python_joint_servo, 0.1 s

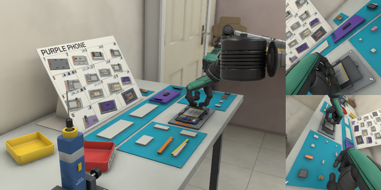R joints 64 55 -46 74 100 -83 -63, 552 -317 926, 0 -1 -100, 28 96 -1, 7, tips 17 31 106, 18 63 108, 6 43 74, -10 40 66, -22 39 60. L joints 94 20 -99 97 49 -76 87, 529 -27 885, -1 1 -100, -100 -2 1, 0, tips 18 -35 107, 19 -55 108, 7 -45 63, -10 -43 56, -22 -42 51. Torso joints 242. Base. Camera 216 945 1263, 46 -83 -31, -87 -49 1
right.servo_j([1.122, 0.960, -0.794, 1.292, 1.751, -1.454, -1.099])
right.gripper.move(0.007)
right.move_thumb(0.017, 0.031, 0.106)
right.move_index(0.018, 0.063, 0.108)
right.move_middle(0.006, 0.043, 0.074)
right.move_ring(-0.010, 0.040, 0.066)
right.move_little(-0.022, 0.039, 0.060)
left.servo_j([1.646, 0.347, -1.734, 1.698, 0.850, -1.330, 1.520])
left.gripper.move(0.000)
left.move_thumb(0.018, -0.035, 0.107)
left.move_index(0.019, -0.055, 0.108)
left.move_middle(0.007, -0.045, 0.063)
left.move_ring(-0.010, -0.043, 0.056)
left.move_little(-0.022, -0.042, 0.051)
torso.move(0.242)
base.move(0.000, 0.000, 0.000)

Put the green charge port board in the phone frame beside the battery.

right.move_index(0.018, 0.062, 0.108)
right.move_middle(0.006, 0.043, 0.075)
left.servo_j([1.624, 0.220, -1.732, 1.573, 0.836, -1.339, 1.542])
left.move_thumb(0.019, -0.044, 0.102)
left.move_index(0.021, -0.048, 0.104)
left.move_middle(0.007, -0.044, 0.064)
